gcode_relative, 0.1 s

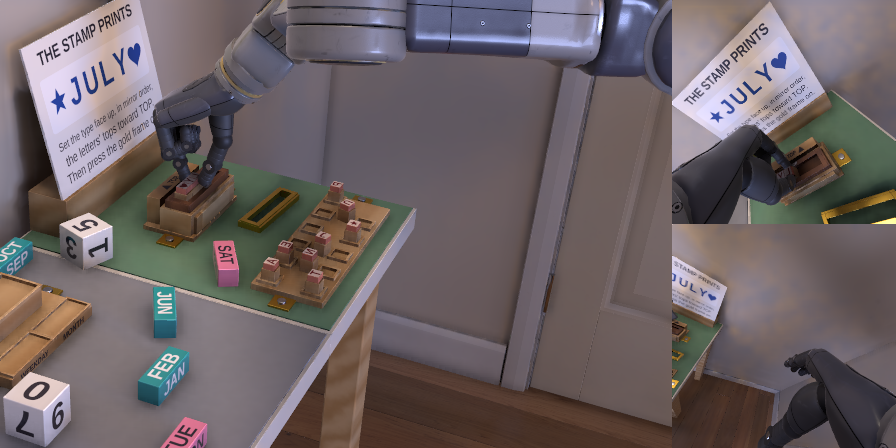R 442 -100 1151, 0 0 -100, 100 0 0, 96, tips 15 -12 123, 21 106 124, 4 106 125, -13 107 122, -28 104 102. L 563 278 862, 0 0 -100, -95 -31 0, 3, tips 15 -33 124, 16 -57 126, 7 -45 63, -10 -43 56, -22 -42 51. Camera -199 1134 1451, 48 -73 -49, -81 -59 9

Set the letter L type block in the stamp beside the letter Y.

T2 G91 G1 X0.0 Y0.0 Z0.0 A0.0 B0.0 C0.0 S7.4
T2 M100 (thumb) -0.1 2.1 0.1
T2 M100 (index) -0.6 -1.5 0.2
